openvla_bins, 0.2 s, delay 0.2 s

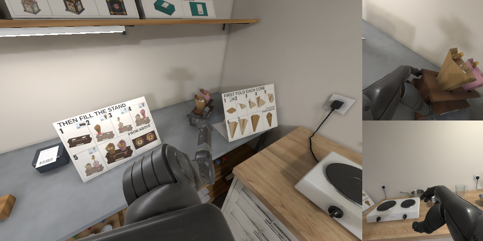R 462 380 -112, 15 -1 99, 90 -41 -14, 63, tips 15 8 125, 24 85 125, 6 85 125, -10 41 66, -22 39 60. L 120 -32 992, 38 -17 91, 91 24 -33, 96, tips 15 12 123, 23 -102 125, 6 -107 125, -10 -40 66, -21 -39 60. Base. Head 75 36. Camera 615, -1 -80 -59

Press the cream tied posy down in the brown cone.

128 128 128 128 128 128 166 128 128 128 128 128 128 128 128 128 128 128 128 128 128 128 125 130 122 128 128 128 255 128 128 128 128 128 128 128 128 128 128 128 128 128 128 128 128 128 128 128 128
